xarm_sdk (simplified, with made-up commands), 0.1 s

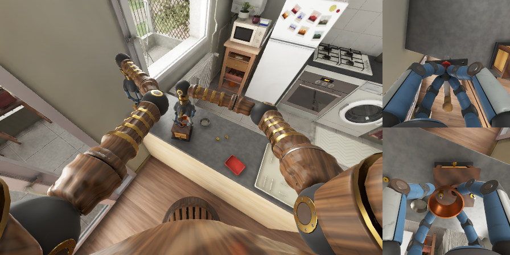R 690 18 1109, 0 0 -100, 86 51 0, 70, tips 0 -45 178, 45 0 179, 0 45 179, -45 0 179. L 853 346 1170, -1 0 -100, 50 -86 0, 17, tips 0 16 178, 17 -1 178, 0 -20 179, -19 0 179. Base. Camera 114 0 1864, 56 -3 -83, -4 -100 0
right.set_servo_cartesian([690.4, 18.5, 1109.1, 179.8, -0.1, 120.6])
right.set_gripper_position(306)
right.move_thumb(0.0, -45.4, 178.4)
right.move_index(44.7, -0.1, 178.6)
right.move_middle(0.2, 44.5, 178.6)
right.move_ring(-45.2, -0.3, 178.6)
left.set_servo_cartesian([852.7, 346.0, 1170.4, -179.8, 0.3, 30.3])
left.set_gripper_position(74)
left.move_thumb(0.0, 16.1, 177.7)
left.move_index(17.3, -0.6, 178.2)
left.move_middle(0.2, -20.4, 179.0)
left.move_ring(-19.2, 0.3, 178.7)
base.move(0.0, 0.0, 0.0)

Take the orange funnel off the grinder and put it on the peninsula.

right.set_servo_cartesian([658.6, -24.0, 1109.3, 180.2, -0.3, 120.6])
right.set_gripper_position(243)
right.move_thumb(0.0, -38.2, 175.9)
right.move_index(32.6, 0.0, 175.0)
right.move_middle(0.2, 32.6, 175.1)
right.move_ring(-33.9, -0.1, 175.0)
left.set_servo_cartesian([852.2, 344.3, 1172.7, -179.8, 0.3, 30.3])
left.set_gripper_position(7)
left.move_thumb(-3.0, 4.2, 170.8)
left.move_index(-0.1, -6.3, 168.7)
left.move_middle(-2.0, 13.5, 155.1)
left.move_ring(12.7, -6.2, 156.8)
base.move(-0.1, 0.1, 0.0)
